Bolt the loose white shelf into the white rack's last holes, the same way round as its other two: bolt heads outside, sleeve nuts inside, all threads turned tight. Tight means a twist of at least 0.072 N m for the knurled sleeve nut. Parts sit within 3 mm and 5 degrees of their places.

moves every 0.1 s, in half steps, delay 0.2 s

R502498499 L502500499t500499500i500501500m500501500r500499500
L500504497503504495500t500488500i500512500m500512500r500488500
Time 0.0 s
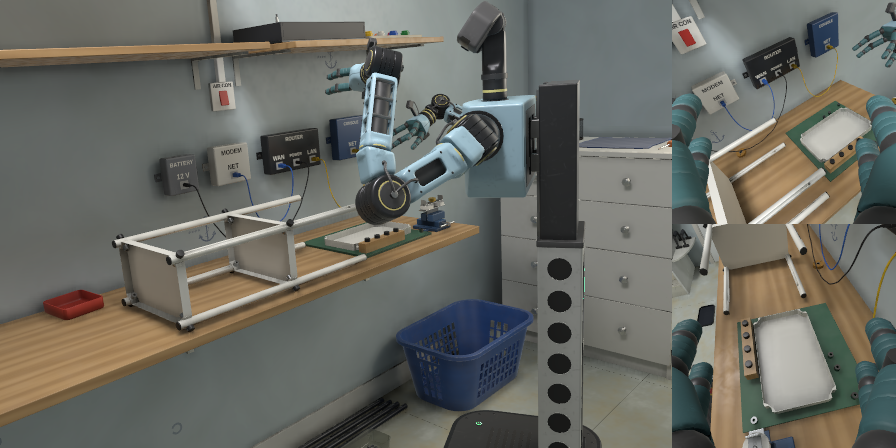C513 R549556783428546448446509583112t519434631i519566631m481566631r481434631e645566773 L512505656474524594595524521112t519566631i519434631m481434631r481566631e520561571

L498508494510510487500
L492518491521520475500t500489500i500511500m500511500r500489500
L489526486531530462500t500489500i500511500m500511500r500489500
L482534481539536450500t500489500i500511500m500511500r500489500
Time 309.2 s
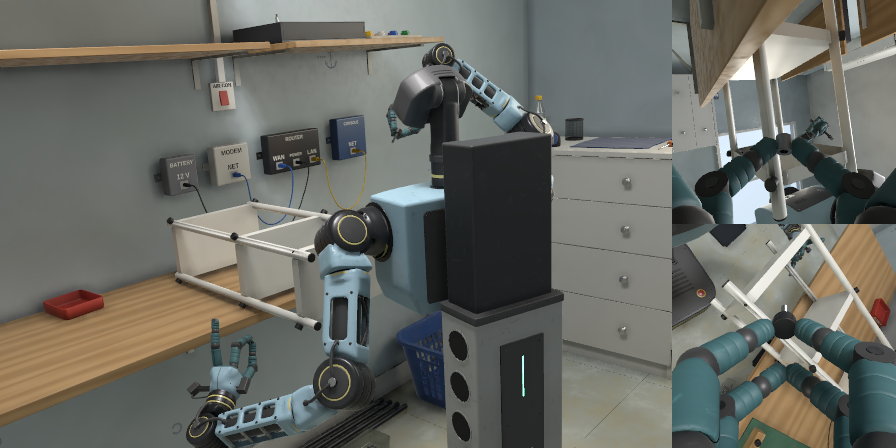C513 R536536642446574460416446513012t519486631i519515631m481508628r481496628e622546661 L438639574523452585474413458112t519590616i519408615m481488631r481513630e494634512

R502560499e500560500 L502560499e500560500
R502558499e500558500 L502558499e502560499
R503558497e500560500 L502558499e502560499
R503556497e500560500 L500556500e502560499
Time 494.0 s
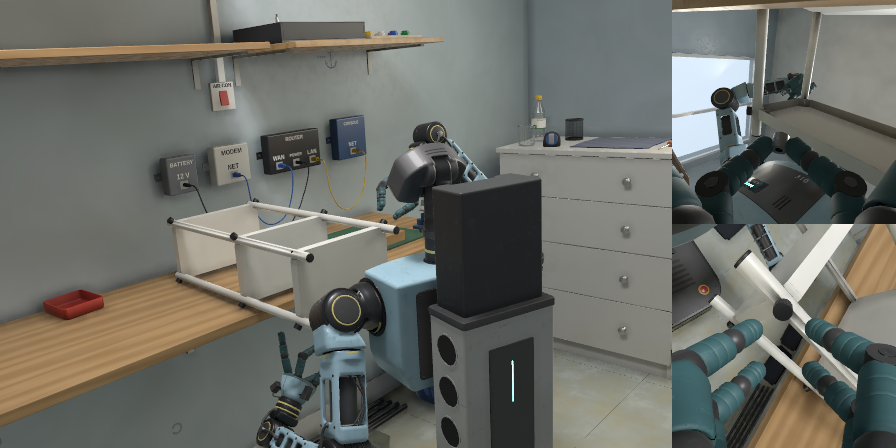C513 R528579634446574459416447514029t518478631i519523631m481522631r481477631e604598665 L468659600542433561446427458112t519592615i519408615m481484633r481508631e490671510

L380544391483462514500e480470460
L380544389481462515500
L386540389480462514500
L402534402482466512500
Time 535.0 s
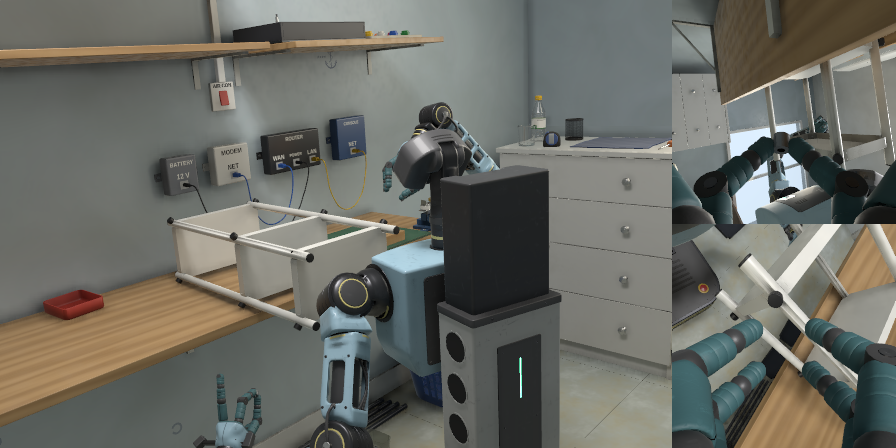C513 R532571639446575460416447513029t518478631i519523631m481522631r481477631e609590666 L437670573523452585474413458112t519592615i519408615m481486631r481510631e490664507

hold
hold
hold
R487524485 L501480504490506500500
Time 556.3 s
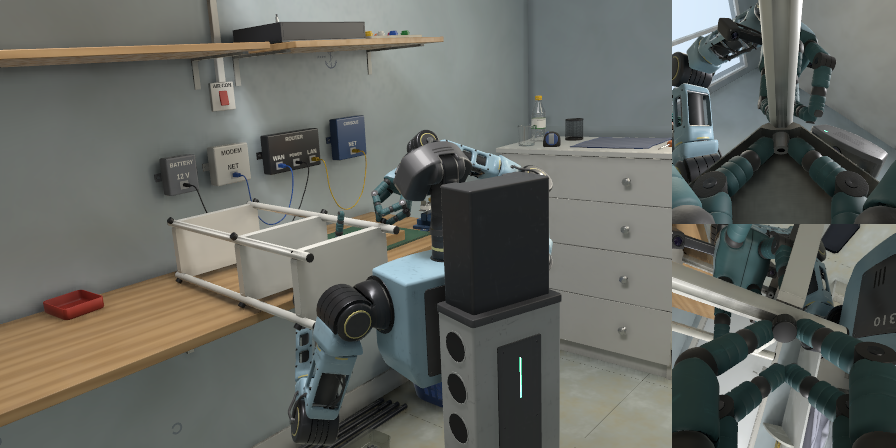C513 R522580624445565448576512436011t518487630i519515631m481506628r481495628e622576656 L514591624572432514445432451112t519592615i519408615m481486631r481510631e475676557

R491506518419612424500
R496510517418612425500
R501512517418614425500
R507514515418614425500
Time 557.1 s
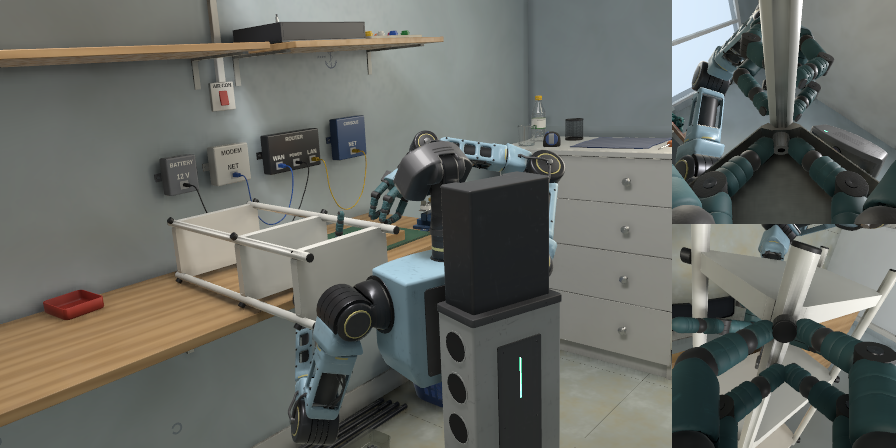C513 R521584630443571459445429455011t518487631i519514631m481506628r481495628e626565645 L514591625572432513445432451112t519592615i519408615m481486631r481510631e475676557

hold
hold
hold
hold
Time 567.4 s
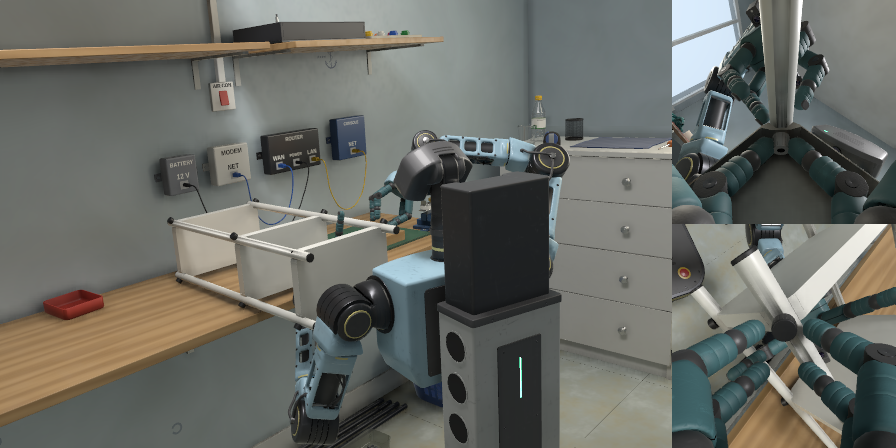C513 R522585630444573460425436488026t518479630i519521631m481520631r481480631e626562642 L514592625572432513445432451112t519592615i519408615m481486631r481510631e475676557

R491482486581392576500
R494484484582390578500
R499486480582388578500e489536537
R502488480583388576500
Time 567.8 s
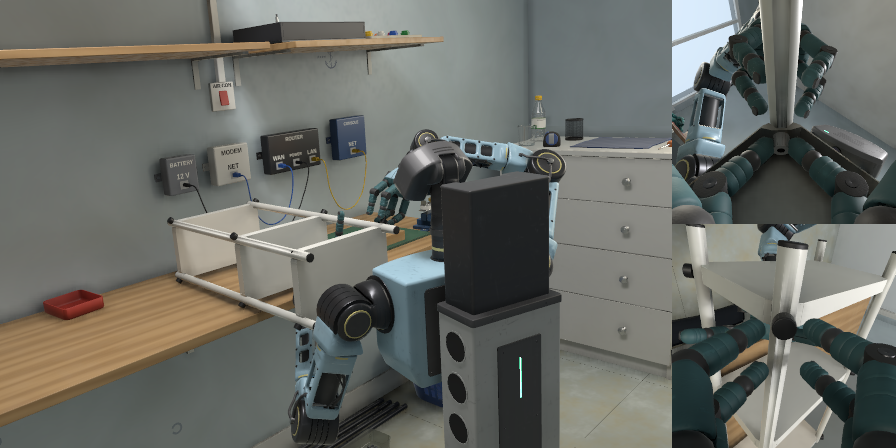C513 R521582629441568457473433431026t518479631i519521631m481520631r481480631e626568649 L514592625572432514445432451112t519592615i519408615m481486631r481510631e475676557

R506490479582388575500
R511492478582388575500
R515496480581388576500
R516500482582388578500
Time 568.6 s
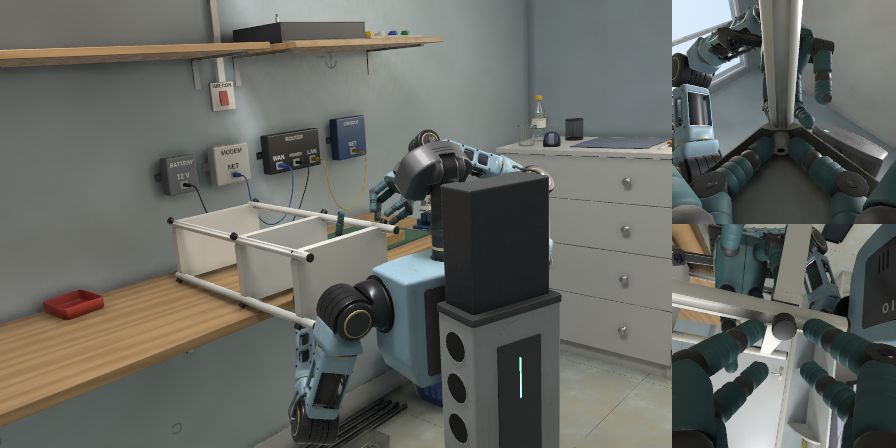C513 R523580623446565446583531454026t518479631i519521631m481521631r481480631e621579658 L514592625572432514445432451112t519592615i519408615m481486631r481510631e475676557

R517514499582388575500
R515514503582388575500
R514516507581388576500e478530518
R510516512581388576500
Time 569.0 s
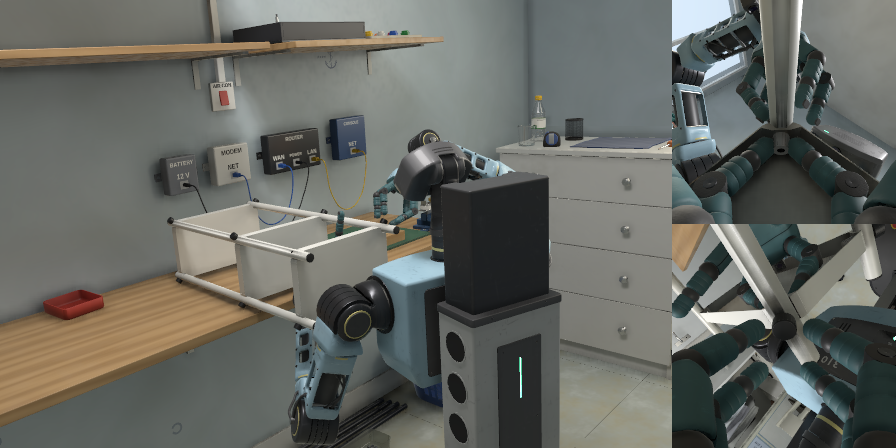C513 R526582623452569446569568525026t518479631i519521631m481521631r481480631e617584662 L514592625572432514445432451112t519592615i519408615m481486631r481510631e475676557

R507514515582388578500
R503514516583388576500
R498510517583388576500
R494508518582390575500e475528513
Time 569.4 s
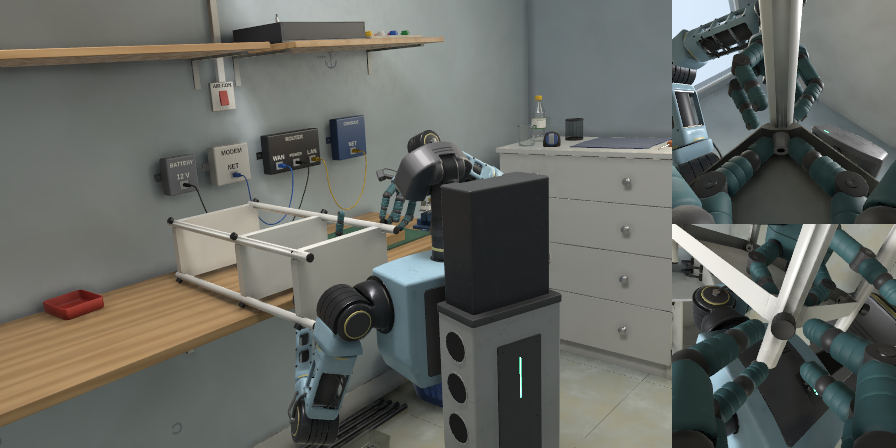C513 R528585625454574450500556583026t518479631i519521631m481521631r481480631e613589665 L514592625572432514445432451112t519592615i519408615m481486631r481510631e475676557

R490506516582390575500
R487502516582390575500
R485500513583388576500
R483496511583388576500
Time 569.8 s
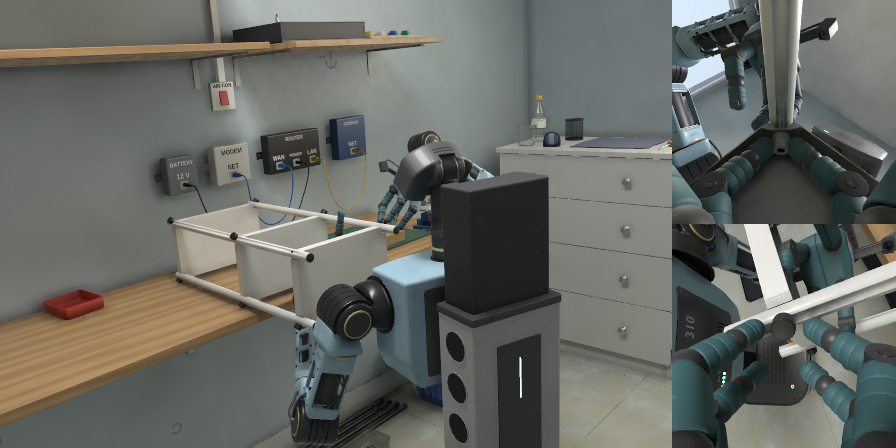C513 R527586628452576456443512581026t518479631i519521631m481521631r481480631e609594667 L514591625572432513445432451112t519592615i519408615m481486631r481510631e475676557

R481494508583388576500
R480492504580394572500e467530507
R484494500559422553500
R490496498535454530500
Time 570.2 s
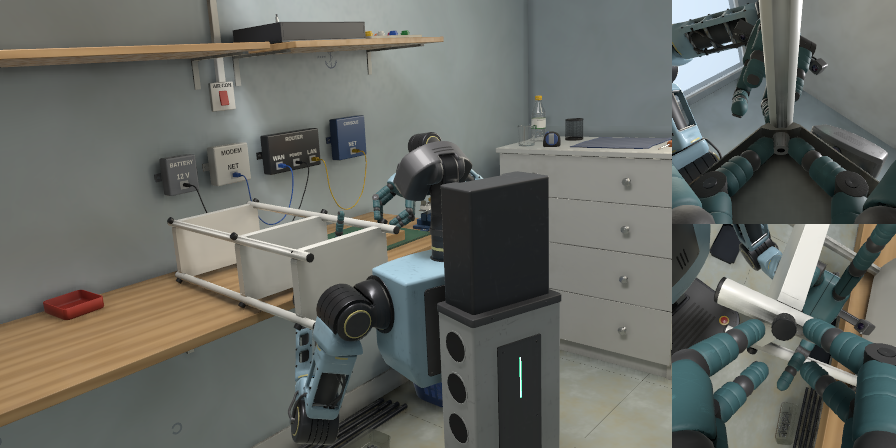C513 R524585630447574460416450521026t518479631i519521631m481521631r481480631e604599668 L514592625572432514445432451112t519592615i519408615m481486631r481510631e475676557

hold
hold
hold
hold
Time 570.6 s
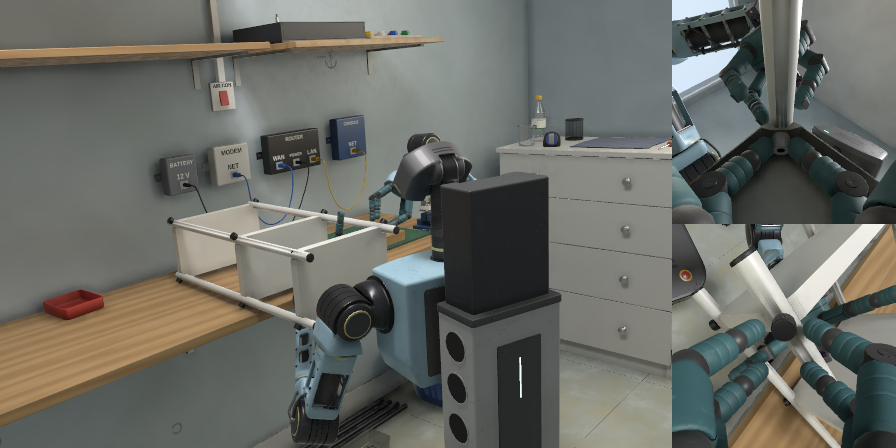C513 R522585630445573460421438495026t518479631i519521631m481521631r481480631e602600668 L514592625572432513445432451112t519592615i519408615m481486631r481510631e475676557

R502500499t500506500i500495500m500496500r500505500
R501498502i500490500
Rt500506500i500496500m500496500r500505500
R503500500495506497500t500505500i500495500m500496500r500505500
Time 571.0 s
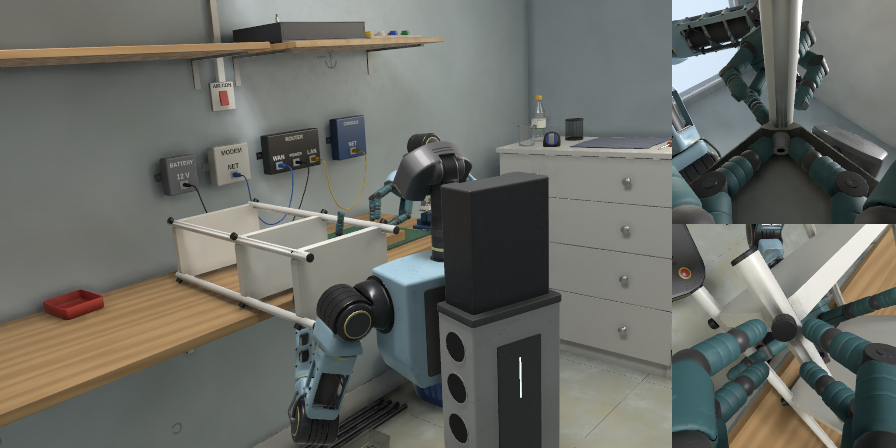C513 R522585630445573460421438495016t518484632i519516631m481518631r481483631e602600668 L514592625572432513445432451112t519592615i519408615m481486631r481510631e475676557

R507504496477532478500t500501499i500501500m500496500r500505500
R512506495452564457500m500496500
R516508492434592438500t500505498i500494498m500496499r500504498
R518506490423606428500t500511496i500484494m500489495r500511494
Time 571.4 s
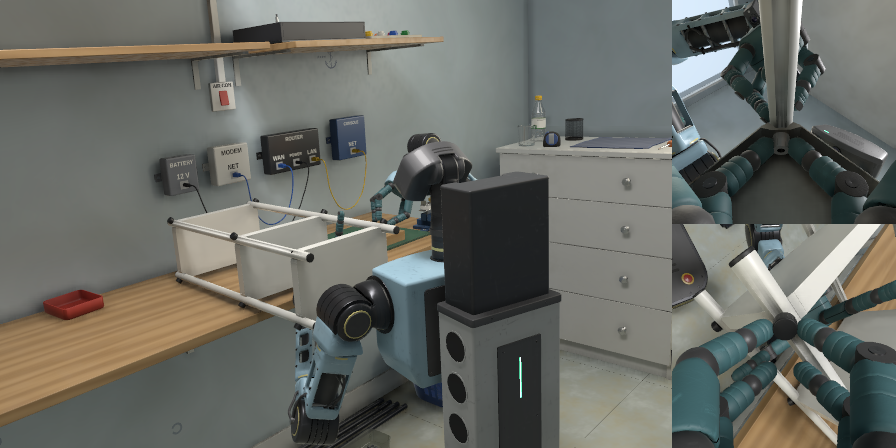C513 R523585630446574460417445511016t518485631i519517632m481514631r481488631e603600668 L514592625572432513445432451112t519592615i519408615m481486631r481510631e475676557

R520504486421610425500t500516494i500477490m500482491r500518490e534466491
R517500483418612425500t500516493i500476489m500483491r500517491e535466489
R516498482418612425500m500487493e534466488
R512494480418612425500r500512494e531468487
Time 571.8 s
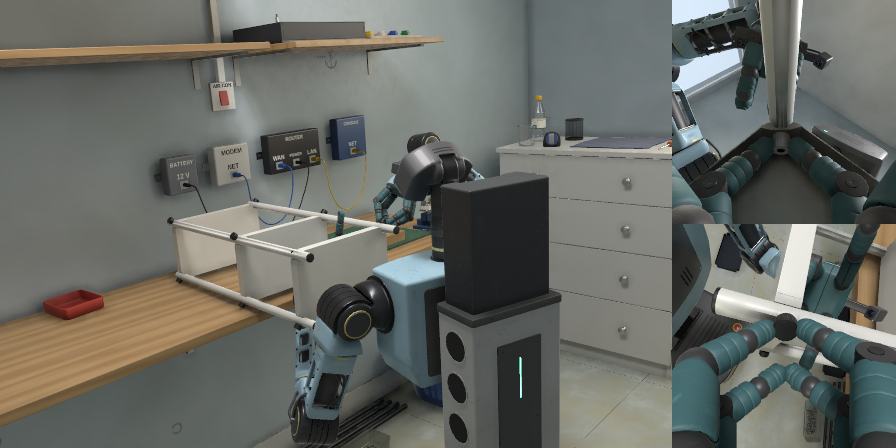C513 R526586628452576457434501576011t518488631i519515631m481507628r481495627e608595667 L514591625572432513445432451112t519592615i519408615m481486631r481510631e475676557

R509492480417612424500i500477489e528470487
R505488478417612424500e527470486
R501486479417612424500e524470485
R496484483418612425500e526470484
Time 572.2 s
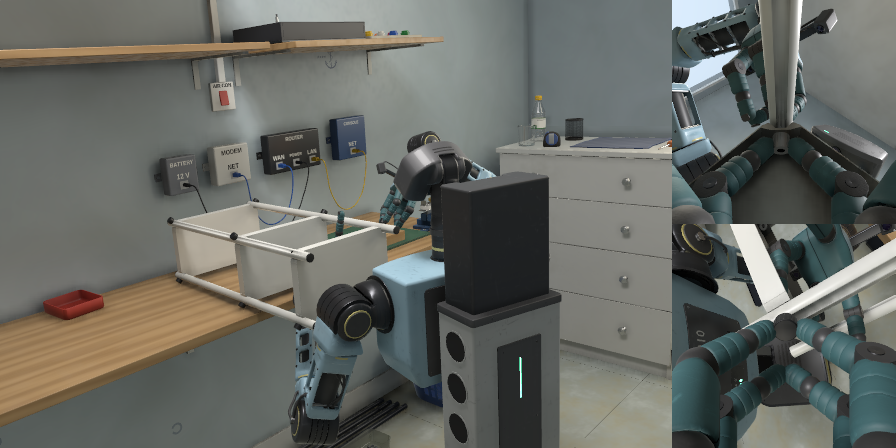C513 R528586626454575452488549586011t518488630i519515631m481507628r481495627e612590665 L514591625572432513445432451112t519592615i519408615m481486631r481510631e475676557

R493484485418612425500e524468483
R490484488418612425500
R487484490417612424500
R485484494417612424500
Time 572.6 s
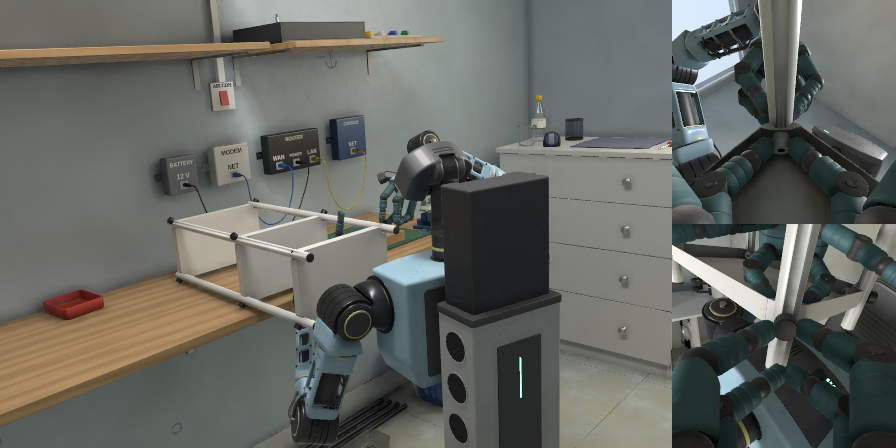C513 R527583623453570447554571545011t518488630i519515631m481507628r481495627e616585662 L514591625572432513445432451112t519592615i519408615m481486631r481510631e475676557

R482486500418612425500
R483488504418612425500e522466477
R482492510418612425500e522464474
R483494511418612425500e523464471
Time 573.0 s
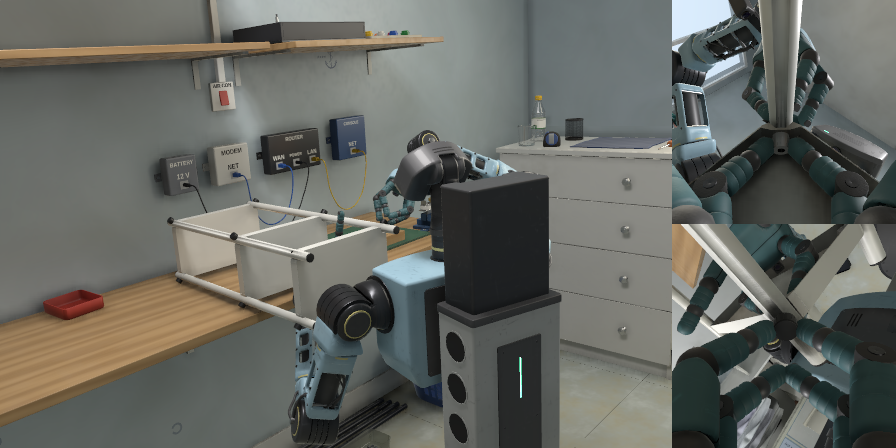C513 R524581623448566446585546474011t518488630i519515631m481507628r481495627e619580659 L514591625572432513445432451112t519592615i519408615m481486631r481510631e475676557

R486496514418612425500e520464471
R487500516418612425500e519464469
R490504516418612425500e517464468
R493506516418612425500e516464466
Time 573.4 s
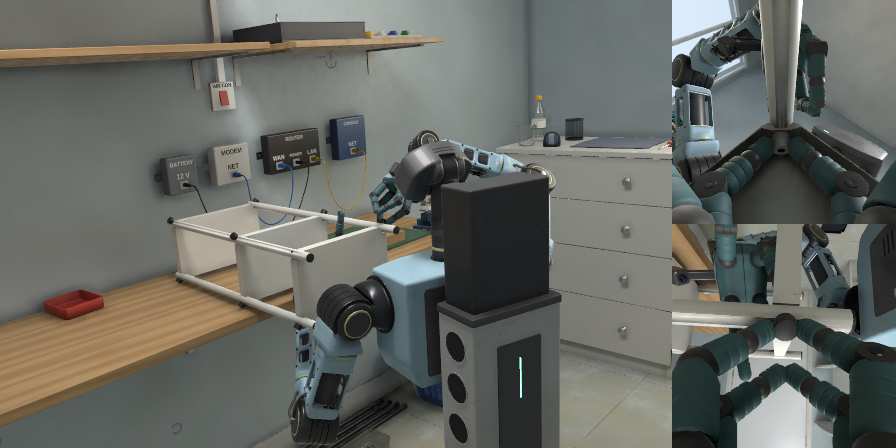C513 R521580626442565451552483416011t518488630i519515631m481507628r481495627e623575655 L514591625572432513445432451112t519592615i519408615m481486631r481510631e475676557

R496510517418612425500e515464465
R501512517417612424500e512462461
R506514516417612424500
R509514514418612425500
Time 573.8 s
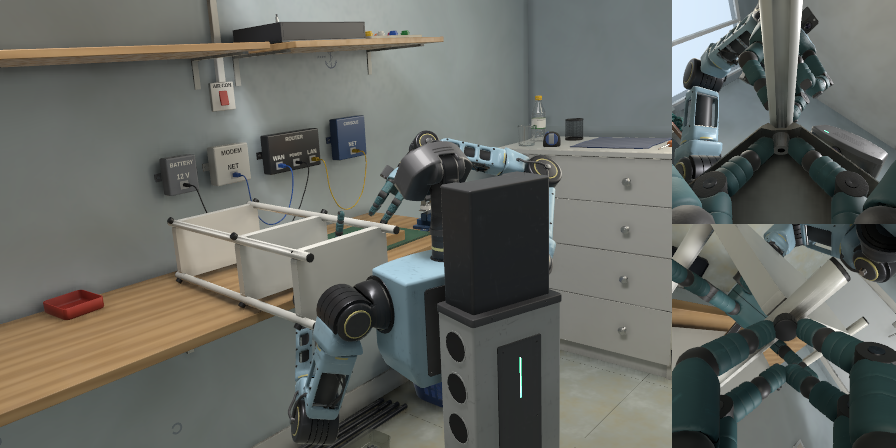C513 R520582628441567456494441419011t518488630i519515631m481507628r481495627e625569649 L514591625572432514445432451112t519592615i519408615m481486631r481510631e475676557

R512514508418612425500
R515512506423606428500
R513508503443580446500
hold
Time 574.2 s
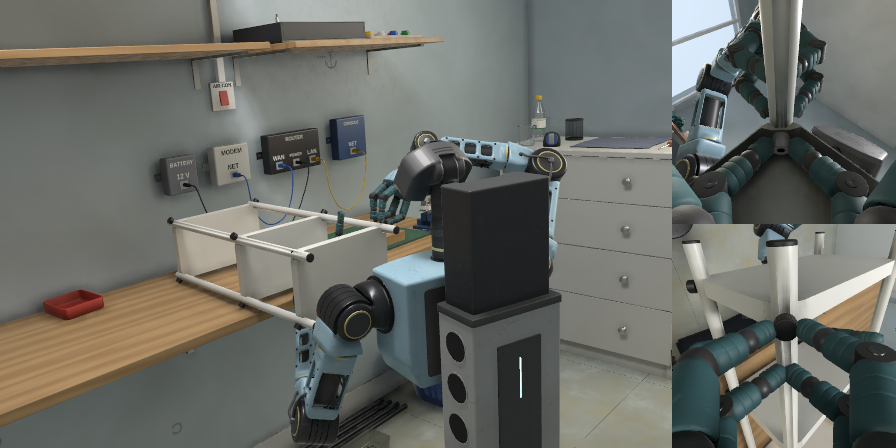C513 R522585630444572460429433480011t518488630i519515631m481507628r481495627e626564643 L514591625572432513445432451112t519592615i519408615m481486631r481510631e475676557

hold
hold
R502500499499502498500
hold
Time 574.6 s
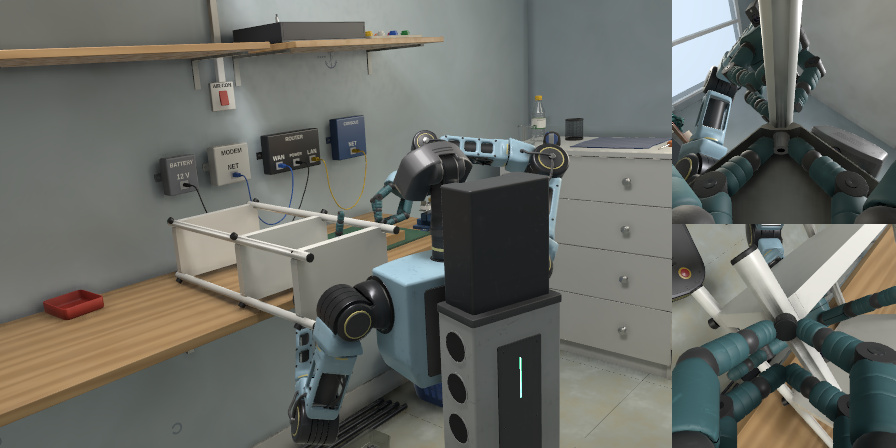C513 R522585630445573460421439496011t518488630i519515631m481507628r481495627e626562641 L514591625572432513445432451112t519592615i519408615m481486631r481510631e475676557

hold
Rt501511496i499482493m500491496r500509496
Rt500504499i500494498m500497499r500503499
Rt500499500i500501500m500501500r500499500
Rt500497500i500503500m500503500r500497500
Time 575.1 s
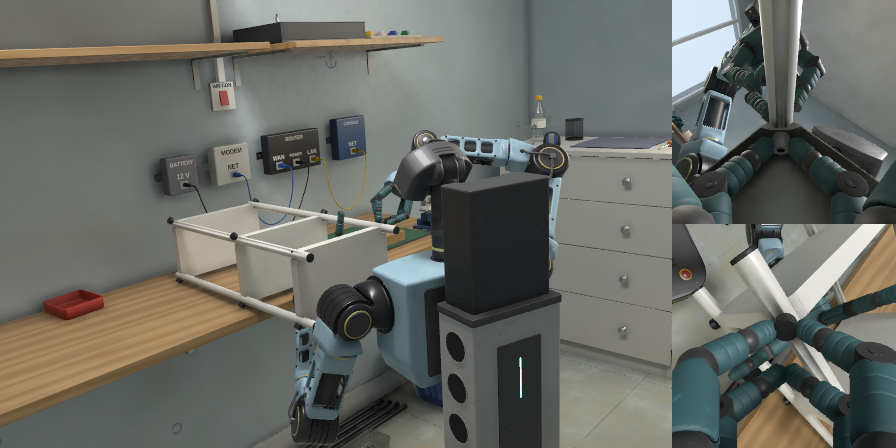C513 R523585631445573460421439497012t518487631i519516631m481507628r481495628e626562641 L514591625572432513445432451112t519592615i519408615m481486631r481510631e475676557

Rt500495500i500505500m500505500r500495500
Rt500493500i500506500m500508502r500490502
Ri500503499m500509502r500489502
Ri500500499m500508502r500490502
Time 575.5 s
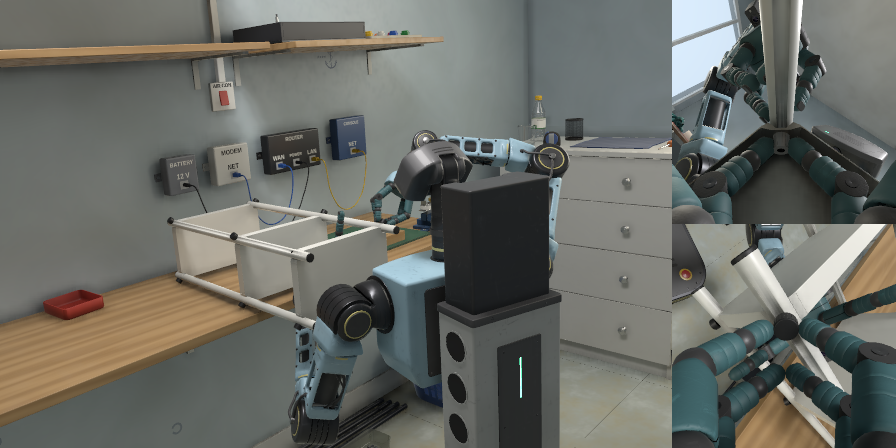C513 R523585631445573460421439497022t518482631i519521632m481512629r481490628e626562641 L514591625572432514445432451112t519592615i519408615m481486631r481510631e475676557

R499498498504494505500i500499500r500494502
R496492498523466522500i500499500m500504501r500496501
R493486498547434544500r500498501
R491482495566408562500e497528534
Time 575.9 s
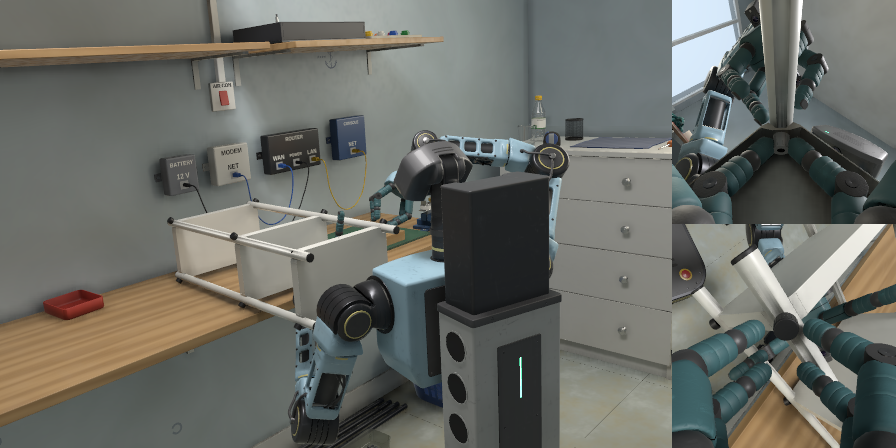C513 R522585631445573460422438495026t518479631i519521631m481519630r481481630e626562641 L514591625572432514445432451112t519592615i519408615m481486631r481510631e475676557

R491482492577396572500
R493482485582392575500
R495484481583390576500
R499484480583390576500
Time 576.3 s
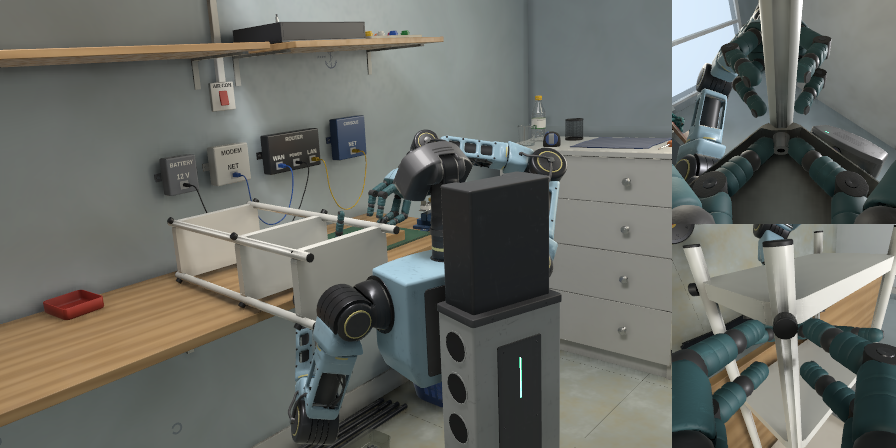C513 R521583630442570458457430443026t518479631i519521631m481520631r481480631e626567647 L514591625572432514445432451112t519592615i519408615m481486631r481510631e475676557

R502488480582388575500
R506490479582388575500
R509492480581388576500e483536532
R513496479581388576500e484534528
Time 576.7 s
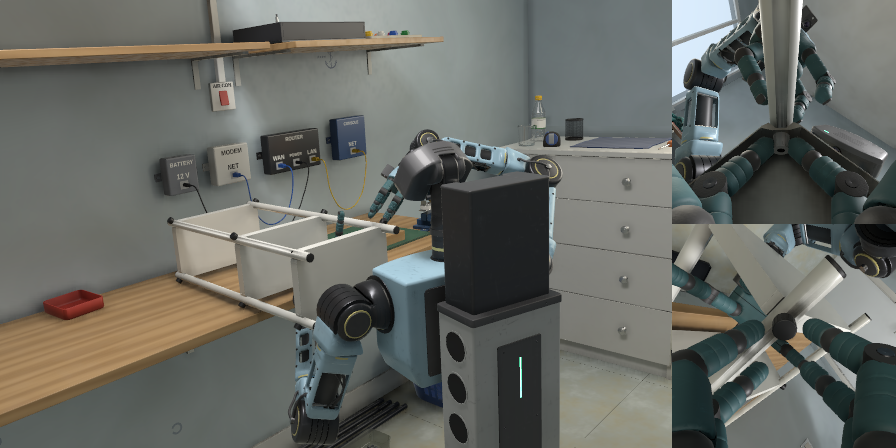C513 R521580627441566453534467412026t518479631i519521631m481521631r481480631e624573653 L514591625572432514445432451112t519592615i519408615m481486631r481510631e475676557

R516500482581388576500e483532527
R517504483583388576500
R518506488583388576500
R519510492583388576500
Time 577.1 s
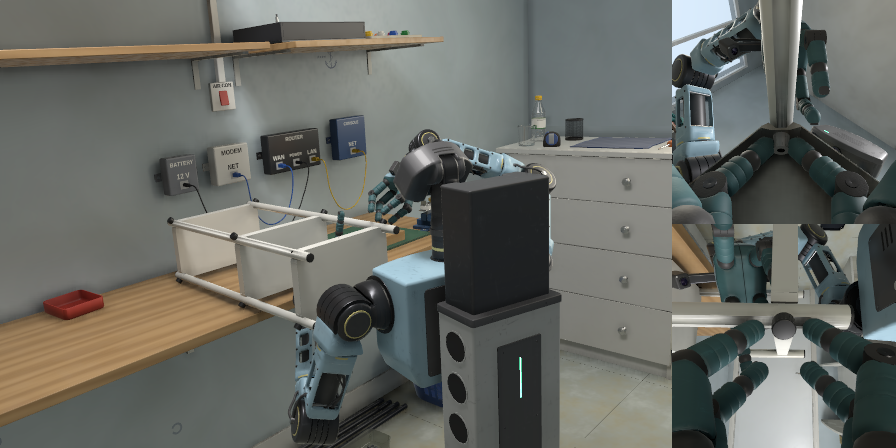C513 R523580624445565448577517439026t518479631i519521631m481521631r481480631e621578657 L514591625572432514445432451112t519592615i519408615m481486631r481510631e475676557

R519512495581388576500
R518514500581388576500
R517514504582388575500e477530519
R514514507582388575500e477528516
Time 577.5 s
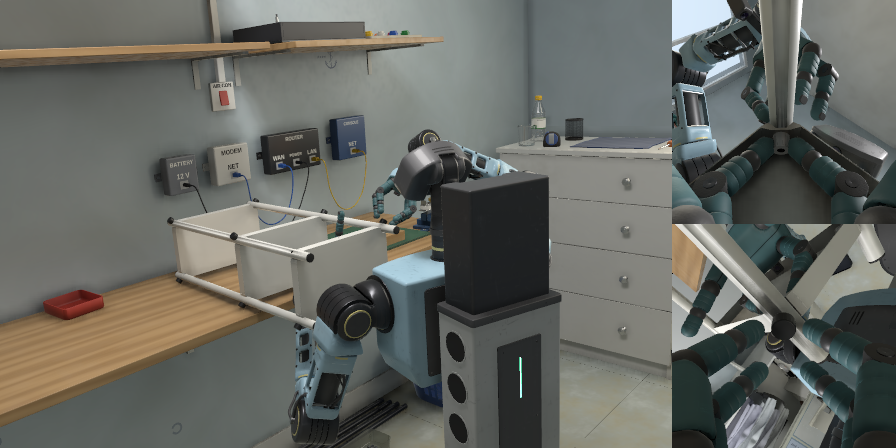C513 R526582623451568446574566516026t518479631i519521631m481521631r481480631e618584661 L514591625572432514445432451112t519592615i519408615m481486631r481510631e475676557

R510514510582388575500e476526515
R506514513582388575500e474530516
R503514516582388575500e474530516
R498512517582388575500
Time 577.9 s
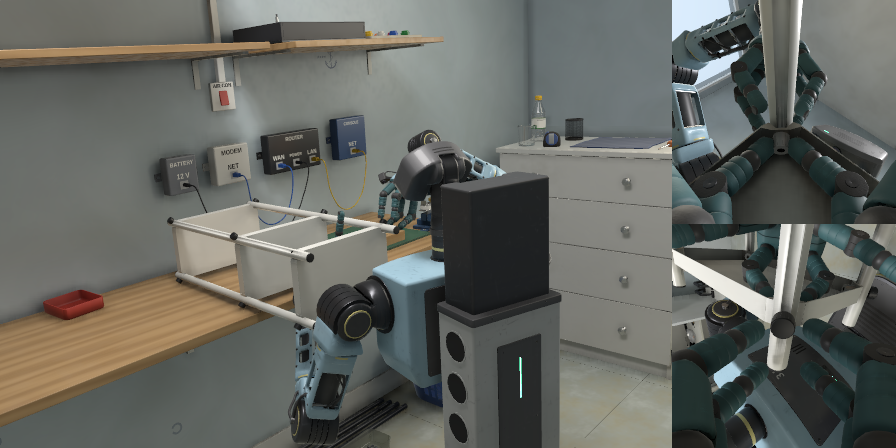C513 R528584625454573449518564575026t518479631i519521631m481521631r481480631e614588664 L514591625572432514445432451112t519592615i519408615m481486631r481510631e475676557

R494510518582388575500
R491506518583388576500
R487502519583388576500
R484498515582388575500e472530510
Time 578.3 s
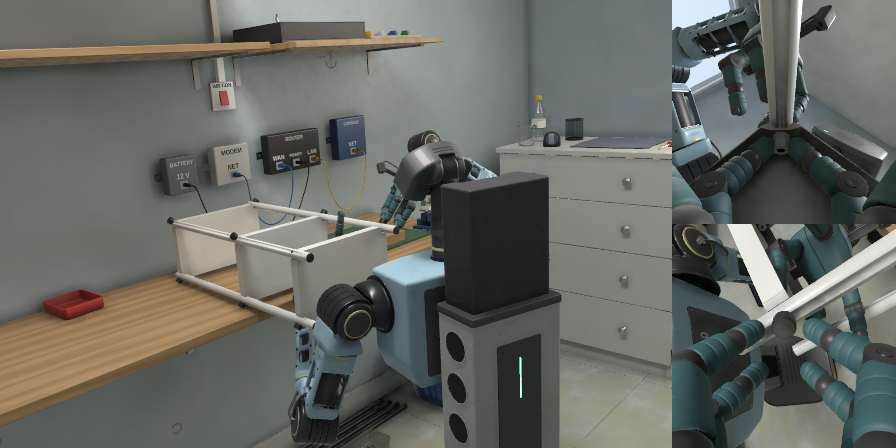C513 R527586628453576455450519584026t518479631i519521631m481521631r481480631e610593666 L514591625572432514445432451112t519592615i519408615m481486631r481510631e475676557

R482496512582388575500
R479494506582388575500
R478496502578394573500
R483496498557422554500
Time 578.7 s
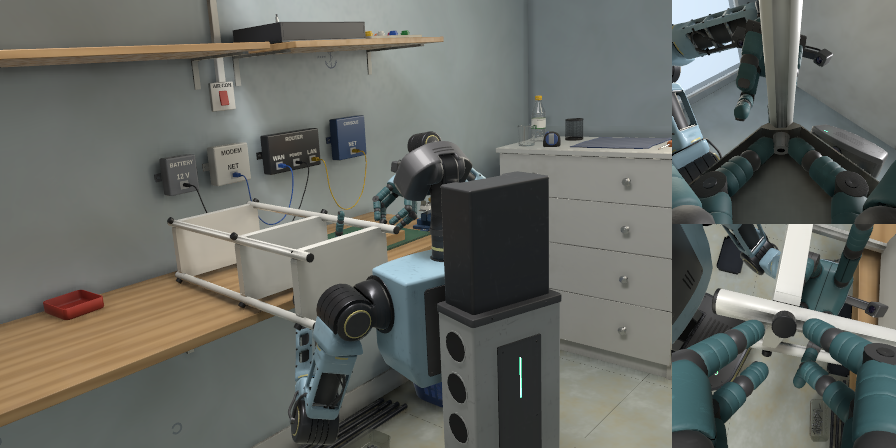C513 R525586630448575459415462537026t518479631i519521631m481521631r481480631e605598668 L514591625572432514445432451112t519592615i519408615m481486631r481510631e475676557

R489498496534454532500
hold
hold
hold
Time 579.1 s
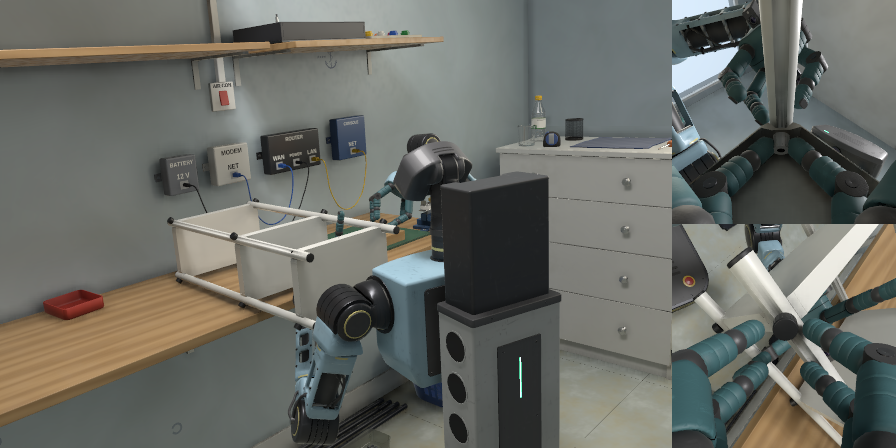C513 R522585630445573460421439497026t518479631i519521631m481521631r481480631e601601669 L514591625572432514445432451112t519592615i519408615m481486631r481510631e475676557

hold
Rt501505500i500495500m500496500r500505500
R502498499503500500500t501510500
Rt500504500i500495500m500495500r500505500
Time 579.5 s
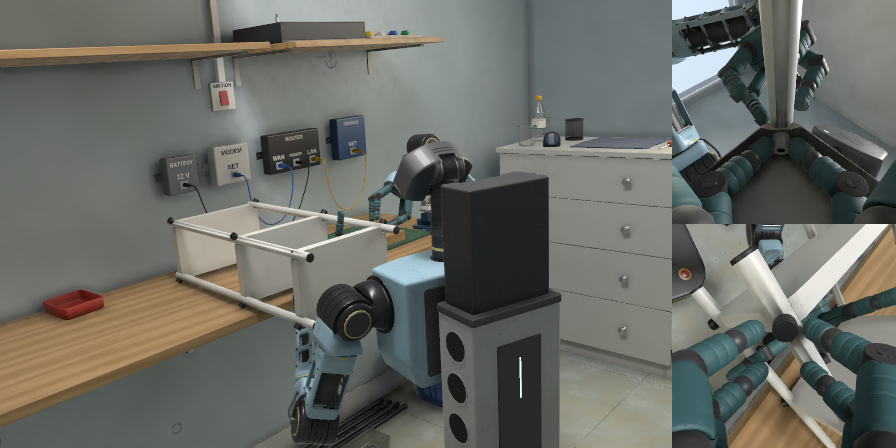C513 R522585630445573460421438495022t518481631i519519631m481519631r481481631e601601669 L514591625572432514445432451112t519592615i519408615m481486631r481510631e475676557

R502500499499506498500t500505500i500495500m500495500r500505500
R506502498479528481500t500499500i500499500m500496500r500505500
R512506498460556463500t500501500i500499500m500498500r500501500
R515506496443578449500t500505498i500492497m500494498r500506498
